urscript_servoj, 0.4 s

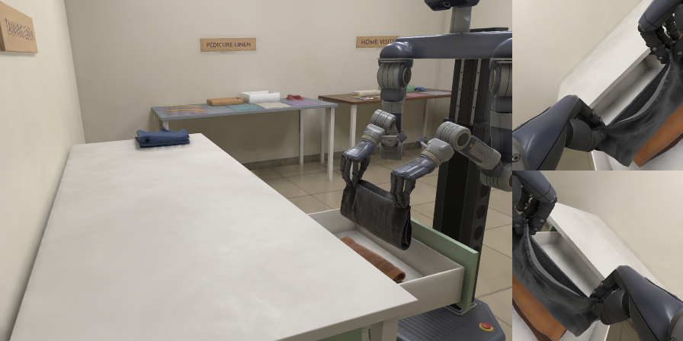R joints -12 -4 -18 122 -22 -75 22, 412 -82 878, 17 -3 -98, 98 7 17, 0, tips 13 36 124, 21 51 126, 3 52 127, -13 49 122, -27 49 109. L joints 37 -1 -43 119 9 -72 -15, 444 120 878, 17 -2 -98, -91 37 -17, 0, tips 17 -38 124, 21 -53 126, 3 -50 126, -13 -47 122, -27 -49 109. Torso joints 584. Base. Camera 1376 793 1301, -53 -80 -28, -83 55 -3
servoj([-0.2075, -0.0766, -0.3164, 2.1258, -0.3837, -1.3109, 0.3873]) # right
rq_move(254) # right
set_thumb([0.013, 0.036, 0.124]) # right
set_index([0.021, 0.051, 0.126]) # right
set_middle([0.003, 0.052, 0.127]) # right
set_ring([-0.013, 0.049, 0.122]) # right
set_little([-0.027, 0.049, 0.109]) # right
servoj([0.6375, -0.0219, -0.7568, 2.0765, 0.1569, -1.2595, -0.2696]) # left
rq_move(255) # left
set_thumb([0.017, -0.038, 0.124]) # left
set_index([0.021, -0.053, 0.126]) # left
set_middle([0.003, -0.050, 0.126]) # left
set_ring([-0.013, -0.047, 0.122]) # left
set_little([-0.027, -0.049, 0.109]) # left
set_torso([0.584])
set_base([0.000, 0.000, 0.0000])

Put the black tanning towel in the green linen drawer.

servoj([-0.2174, -0.1480, -0.3297, 2.0583, -0.4376, -1.2335, 0.4770]) # right
rq_move(255) # right
set_thumb([0.021, 0.078, 0.100]) # right
set_index([0.018, 0.024, 0.112]) # right
set_middle([0.005, 0.036, 0.118]) # right
set_ring([-0.013, 0.047, 0.121]) # right
servoj([0.6502, -0.0745, -0.7194, 1.9930, 0.2002, -1.1965, -0.3864]) # left
set_thumb([0.022, -0.080, 0.100]) # left
set_index([0.019, -0.026, 0.112]) # left
set_middle([0.005, -0.036, 0.118]) # left
set_ring([-0.012, -0.047, 0.122]) # left
set_base([0.000, 0.000, 0.0001])
